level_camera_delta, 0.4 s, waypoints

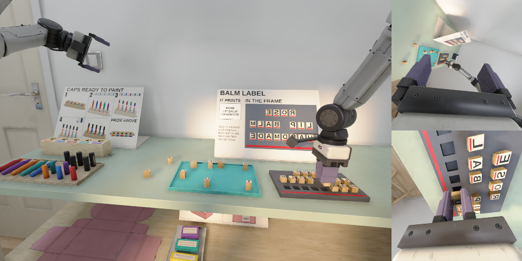R 369 295 571, -1 100 0, 10 0 99, 19. L -350 -44 862, 85 42 31, 40 -91 12, 94. Base. Camera 1151, 0 27 96, 100 0 0

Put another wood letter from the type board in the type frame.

R499518500500500500491 B500500500
